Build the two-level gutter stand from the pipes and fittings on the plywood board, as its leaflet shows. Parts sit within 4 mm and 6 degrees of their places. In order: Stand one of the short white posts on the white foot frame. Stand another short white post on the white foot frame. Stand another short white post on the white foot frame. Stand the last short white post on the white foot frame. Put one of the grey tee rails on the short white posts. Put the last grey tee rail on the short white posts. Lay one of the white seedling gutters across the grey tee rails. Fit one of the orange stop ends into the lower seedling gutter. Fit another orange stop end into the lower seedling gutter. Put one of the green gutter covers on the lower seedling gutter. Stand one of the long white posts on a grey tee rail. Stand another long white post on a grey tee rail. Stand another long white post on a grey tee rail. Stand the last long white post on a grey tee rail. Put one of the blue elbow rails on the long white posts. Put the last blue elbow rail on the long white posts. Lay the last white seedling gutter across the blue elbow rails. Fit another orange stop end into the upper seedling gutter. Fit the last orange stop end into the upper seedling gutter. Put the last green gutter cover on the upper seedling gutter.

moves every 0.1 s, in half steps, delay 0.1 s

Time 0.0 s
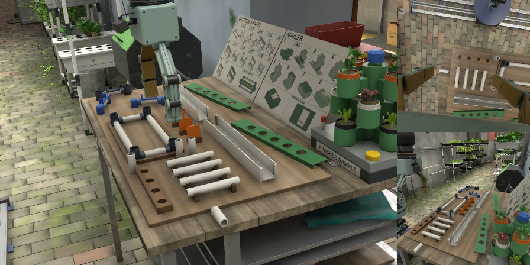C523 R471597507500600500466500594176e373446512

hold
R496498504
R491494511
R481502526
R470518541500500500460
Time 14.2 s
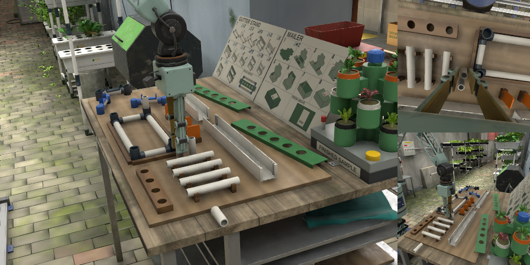C523 R475644564500600500466500594030e400471545

hold
R500502502
hold
R500498500
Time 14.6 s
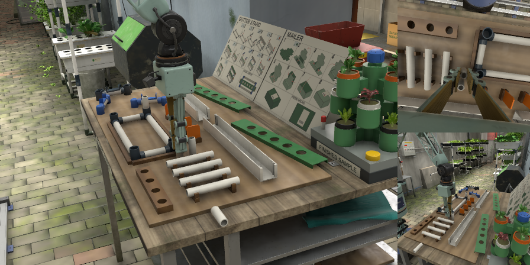C523 R475645564499600500466500594020e400472545

R500488500
R498472502
R493450509
R484436520
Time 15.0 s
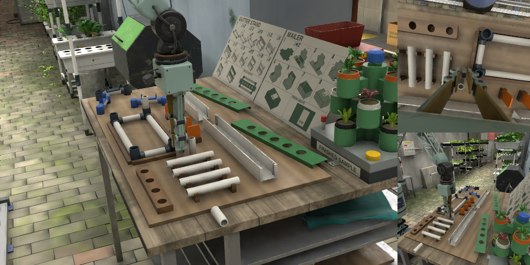C523 R475642564500600500466500594020e398470545

R466432542
R450442564
R438454577
R434466583
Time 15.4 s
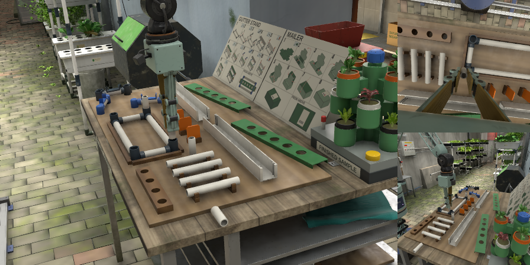C523 R468629572501600500466501594020e388461548

R435478585
R433484585
R431488588
R431492588
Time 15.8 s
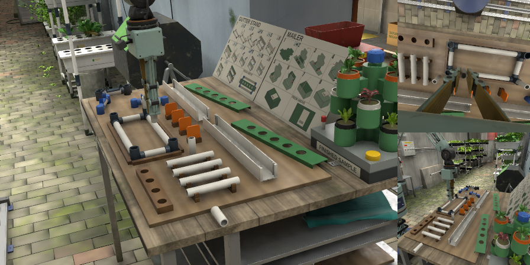C523 R454623590501600498466502594020e377455558

R431496588
R431500588
R431502588
R433504587
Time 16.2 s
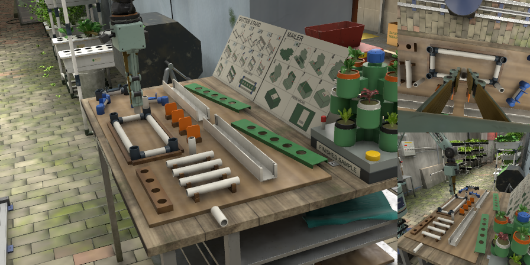C523 R439622608501600498466502594020e368452568

R433508587
R433510587
R436516583
R441520574
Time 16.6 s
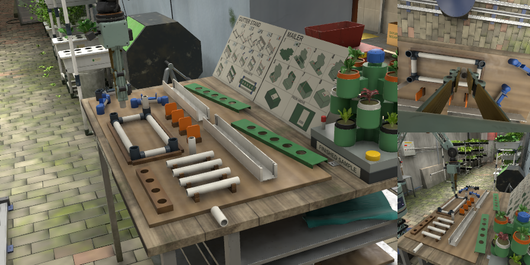C523 R425623627501600498466502594020e361452578

R456526557504500502500
R470530537
R486528518
R497524506
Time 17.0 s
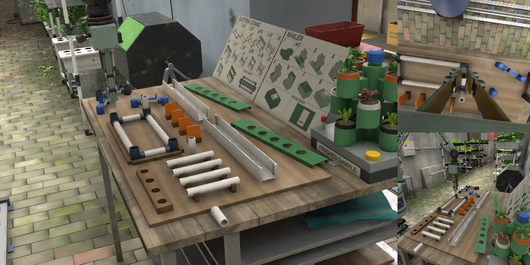C523 R415628639501600499466502594020e357455587

R502512500
hold
hold
R500500500
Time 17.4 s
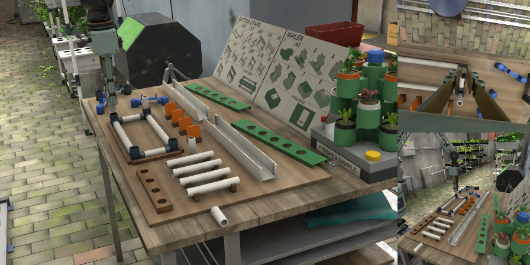C523 R414631640500600500466500594020e359456588

hold
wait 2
R500504500
R500508500
R500510502500500502500
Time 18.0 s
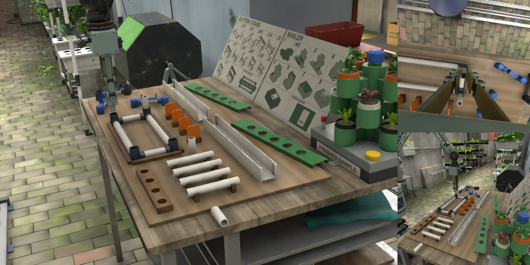C523 R414631640500600500466500594020e359456588

R498510502
R500510500
R500512500
R500510500
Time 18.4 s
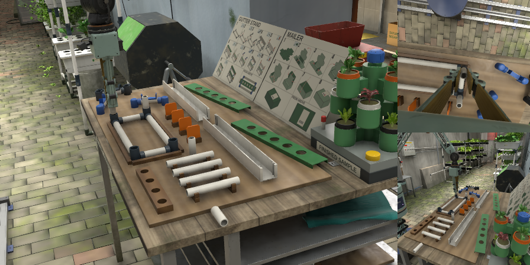C523 R414634640499600500466500594020e360458589

R500510500
R500508498
R500510500
R500510500
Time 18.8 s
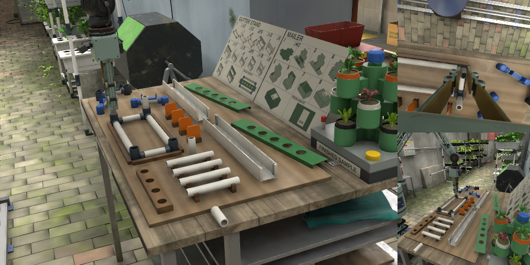C523 R414636640499600500466500594020e361459590

R500510500
R500510500
R500508500
hold
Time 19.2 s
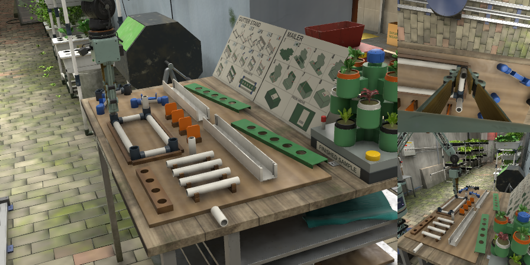C523 R414638640499600500466500594020e362460591

R500502500
hold
hold
R500500500500500500522
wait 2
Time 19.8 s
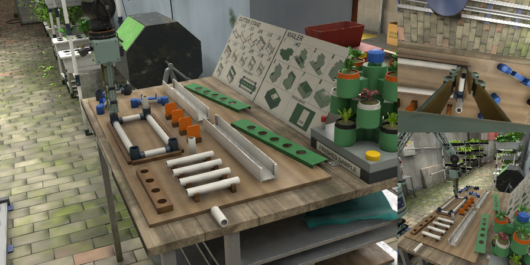C523 R414638640499600500466500594020e362460591

hold
hold
hold
R500498500
R500488500
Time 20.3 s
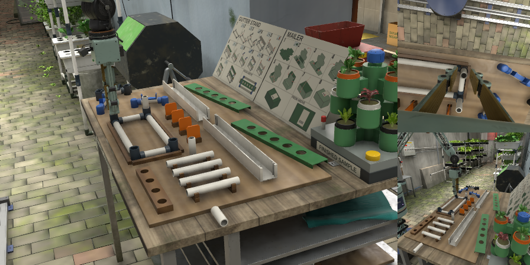C523 R414638640499600500466500594042e362460591

R500472500
R500454500
R506446495
R520456478
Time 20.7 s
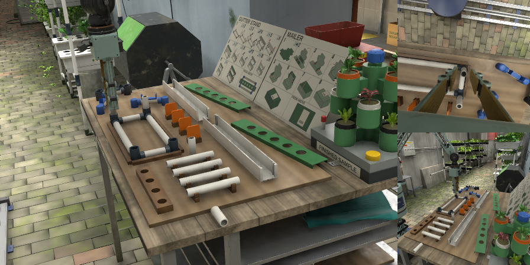C523 R414633640499600500466500594042e360457589

R542472457
R562486435
R572492422
R578496417
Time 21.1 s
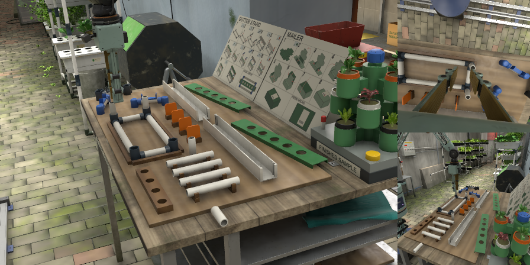C523 R422626632499600500466499594042e361454581

R580496415
R580498415
R578500415
R578502417498500496500
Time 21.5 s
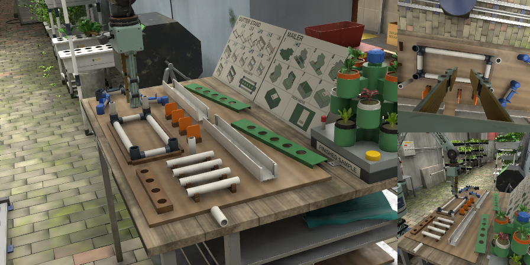C523 R439625614498600501466498594042e371455570

R580504417
R578506415
R580506415
R578506417
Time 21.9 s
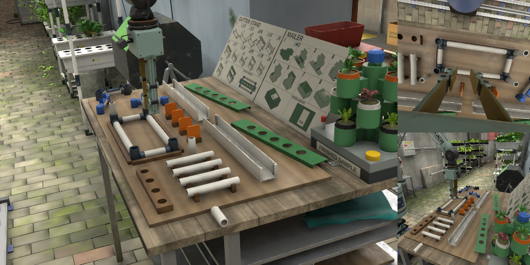C523 R456625597498600501466498594042e380458561

R578508417
R578512419
R574512422
R563512433498500496500
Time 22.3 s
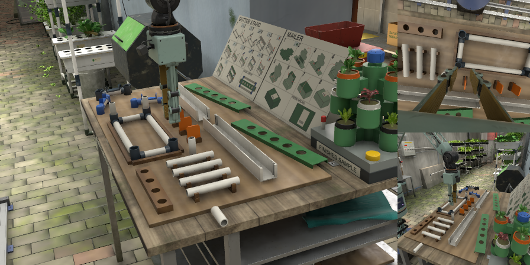C523 R472627579498600501466498594042e390464551

R549514447
R533514466
R518512480
hold
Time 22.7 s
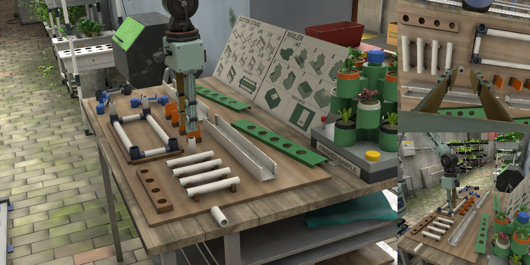C523 R483630567499600501466499594042e397469545

hold
hold
hold
hold
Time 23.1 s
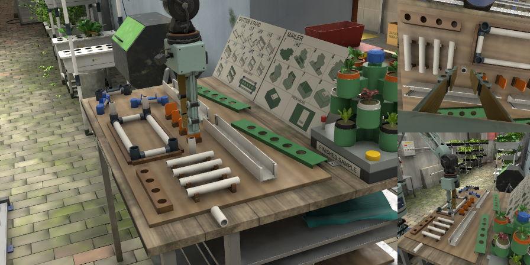C523 R484630566500600500466500594042e397469545

hold
hold
R502512500
R502524500
R502542500
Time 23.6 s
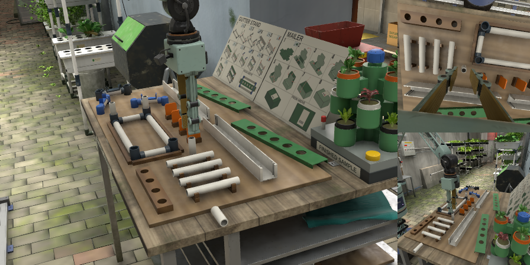C523 R484631566500600500466500594042e398469545

R498550500
R498550500
R500540500
R500524500
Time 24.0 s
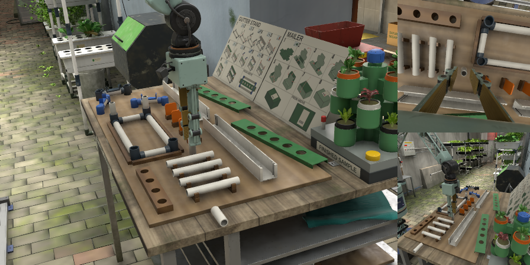C523 R484641567499600500466500594042e402474546

R500518500
hold
hold
hold
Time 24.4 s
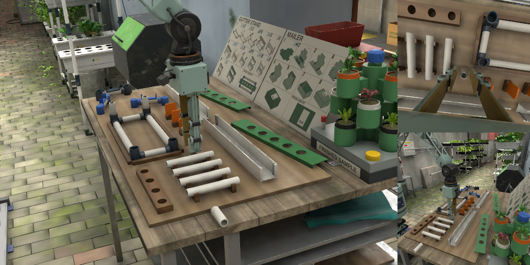C523 R484645566500600500466500594042e404477546

R500500500500500500460
R500500500500500500460
R500500500500500500460
R500500500500500500466
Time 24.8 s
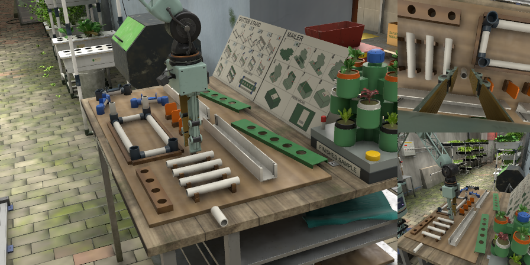C523 R484645566500600500466500594033e404476546

hold
hold
R500498500
R500490500
R498478500
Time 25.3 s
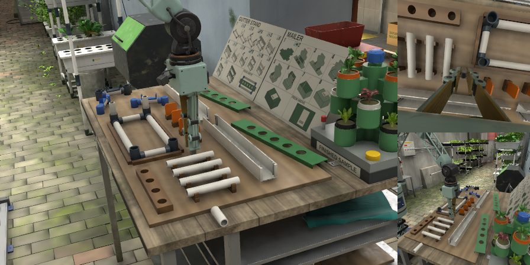C523 R484645566500600500466500594020e404476546

R490464499
R478454498
R452452499
R427454498
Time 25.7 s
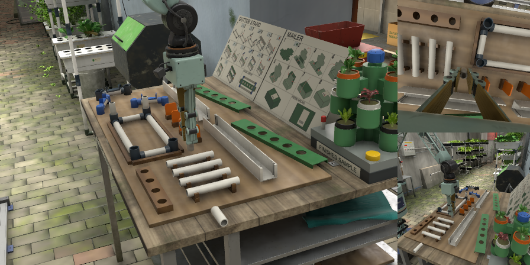C523 R482638566500600500466500594020e399471545

R411460497
R403464498
R401472496
R403478496
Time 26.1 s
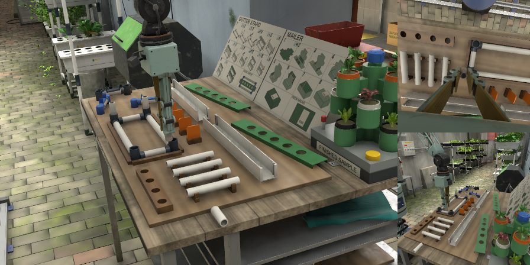C523 R465629566502600500466500594020e386458544

R413486497
R423496498
R445512498
R468524497
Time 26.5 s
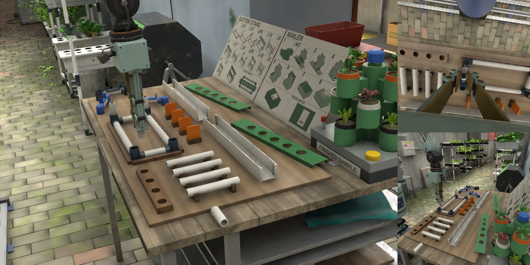C523 R446626565502600500466501594020e374449544

R488526499
R496520500
R500510500
R500504500
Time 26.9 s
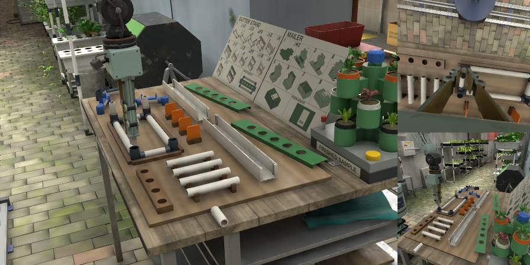C523 R442631565500600500466500594020e376450545

hold
hold
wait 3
R500502500
R500508500
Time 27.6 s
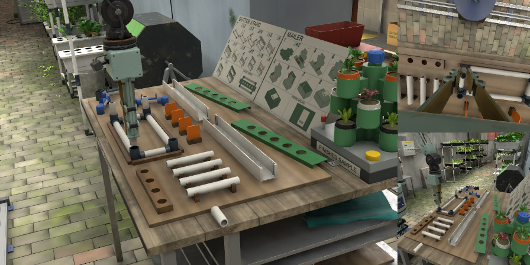C523 R442631565500600500466500594020e376450545

R500512500
R500512500
R500508500
R500508500
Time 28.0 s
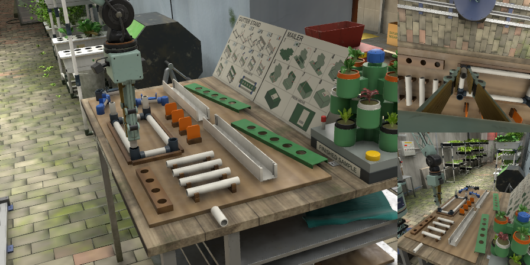C523 R442633565500600500466500594020e377452545

R500510500
R500510500
R500510500
R498510500
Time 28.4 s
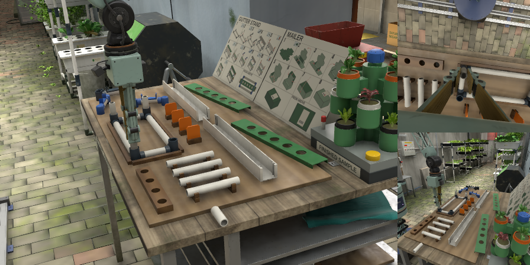C523 R442635565500600500466500594020e379453546

R498510500
R500510500
R500508500
R500508500
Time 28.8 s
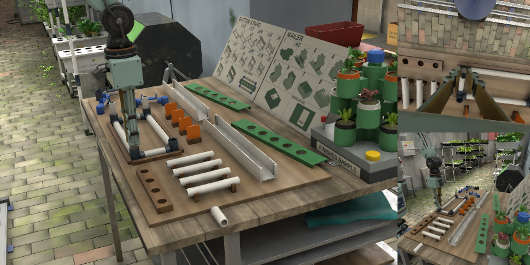C523 R441637565500600500466500594020e380454546

hold
hold
hold
R502500500500500500521
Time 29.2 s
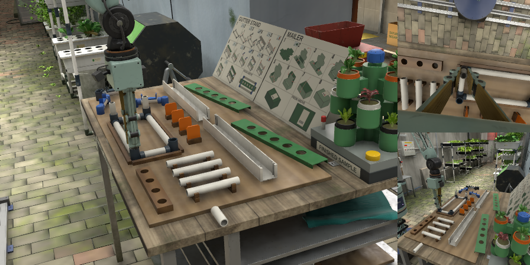C523 R441638565500600500466500594020e381454546

hold
hold
hold
hold
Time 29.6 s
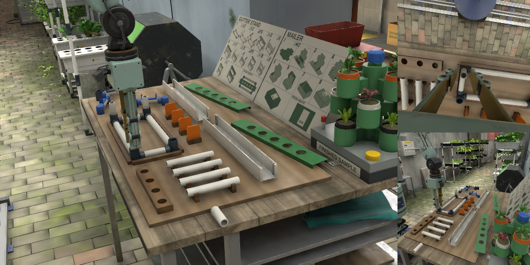C523 R442638565500600500466500594041e381454546

R500490500
R500476500
R500460500
R500450498
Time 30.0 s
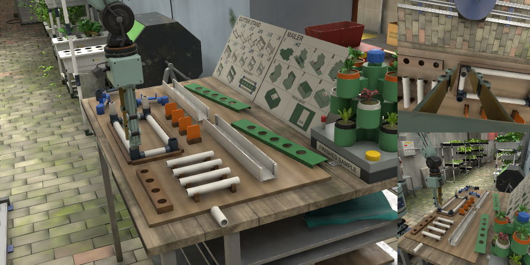C523 R442635565500600500466500594041e379453546

R510456483500498500500
R524474463500496500500
R539494446502486496500
R543500435505476489500
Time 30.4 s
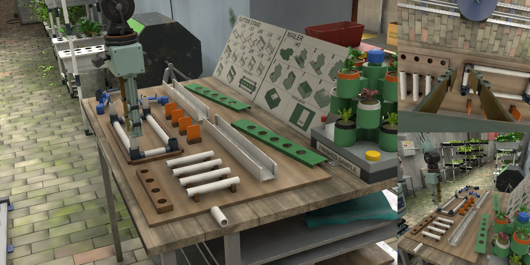C523 R445627560501600500463500593041e375449542

R543502431507470485500
R543506433508468483500
R540506440508468483500
R536506444507470485500
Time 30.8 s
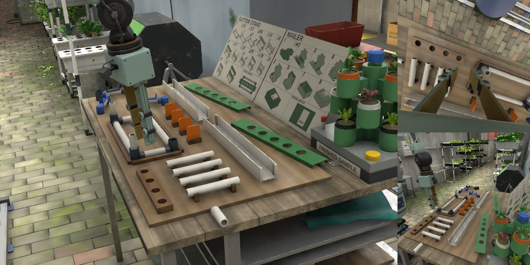C523 R454628546509599508444499583041e377449531

R535506448507474487500
R535508448509474489500
R533508448509474489500
R533510448509474489500
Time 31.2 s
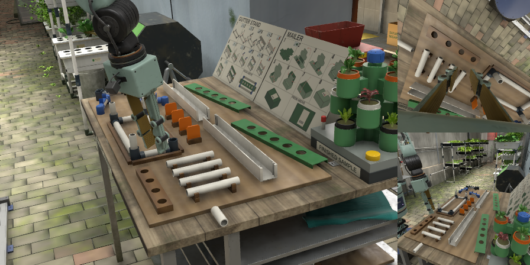C523 R462630535515597517428499569041e380450520

R535510450511472489500
R537508446511472489500
R538510442513470491500
R542510437515468490500
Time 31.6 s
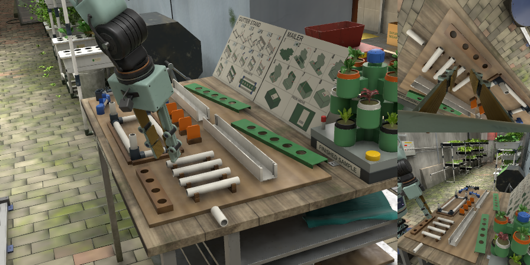C523 R469632524517595527415500553041e386455508

R543514433517466490500
R542512435517466492500
R542514437517466492500
R544514437517466494500
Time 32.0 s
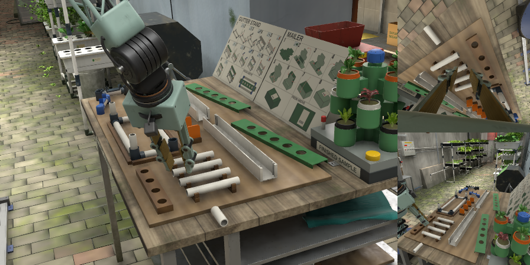C523 R478634510513590542405499530041e394465492

R544514437517468494500
R544516437518468496500
R542516437518468496500
R542518437518468498500
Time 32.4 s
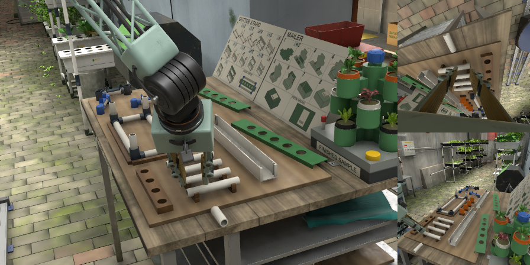C523 R488637496502583555400499505041e405480477

R542518437520468500500
R542518439518468500500
R538518444518470500500
R535518448516474502500
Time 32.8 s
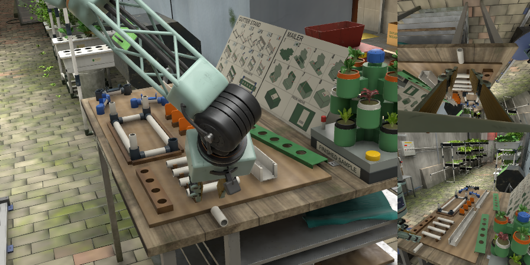C523 R496640483487576564402500480041e417504465

R535522448512482503500
R531522454508488501500
R523518469
R515516486
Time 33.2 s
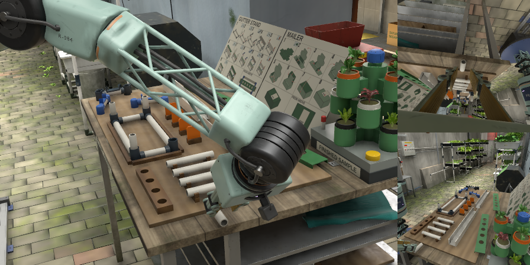C523 R503643472476571567406500467041e425529457

R506508497
hold
hold
hold
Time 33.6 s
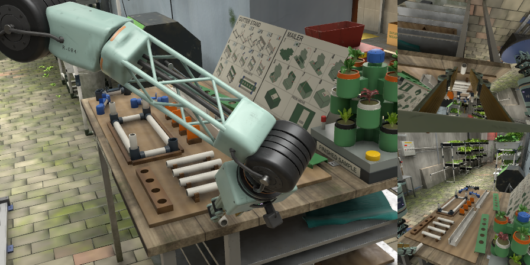C523 R505645471477570567405500467041e426534456

hold
R500500500
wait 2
R499506506
R495512515
